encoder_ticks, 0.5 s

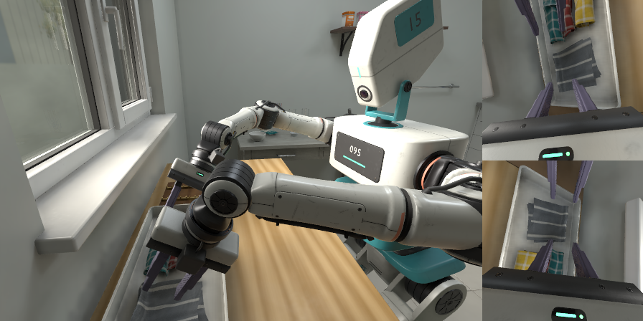R joints 108 3 -105 57 -79 51 -32, 675 88 125, 50 38 -78, 86 -13 49, 47. L joints 106 38 -101 64 -72 64 -78, 687 226 116, 43 -31 -85, -87 13 -48, 47. Torso joints 213. Base. Camera 633 606 485, -22 -91 -34, -97 24 -1
3273,2078,859,2700,1144,2629,1681,47,3256,2479,903,2775,1226,2773,1162,47,213,0,0,2048

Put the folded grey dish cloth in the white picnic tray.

3336,2212,840,2852,1179,2674,1695,55,3298,2492,897,2831,1226,2835,1222,55,212,0,0,2048
